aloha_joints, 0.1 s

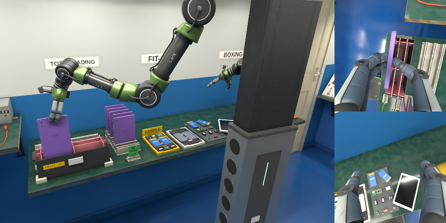R joints 15 -6 117 48 -79 73, 556 -242 1118, 65 -4 -76, -13 -99 -5, 126, tips 0 -75 146, 12 74 147, -12 74 147. L joints 67 22 90 18 -80 115, 306 773 1113, -19 32 -93, 98 16 -15, 2, tips 0 11 144, 12 -9 146, -12 -9 146. Torso joints 831. Base. Camera -756 679 1542, 86 -36 -37, -37 -93 3
[1.171, 0.386, 1.566, 0.319, -1.397, 2.013, 0.02, 0.000, 0.011, 0.144, 0.012, -0.009, 0.146, -0.012, -0.009, 0.146, 0.255, -0.108, 2.047, 0.841, -1.385, 1.277, 1.00, 0.000, -0.075, 0.146, 0.012, 0.074, 0.147, -0.012, 0.074, 0.147, 0.831, 0.000, 0.000, 0.000]

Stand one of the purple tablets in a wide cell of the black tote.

[1.169, 0.358, 1.464, 0.328, -1.272, 1.970, 0.00, 0.000, -0.015, 0.129, 0.012, 0.014, 0.134, -0.012, 0.014, 0.134, 0.255, -0.108, 2.047, 0.841, -1.385, 1.277, 1.00, 0.000, -0.075, 0.146, 0.012, 0.074, 0.147, -0.012, 0.074, 0.147, 0.831, 0.000, 0.000, 0.000]
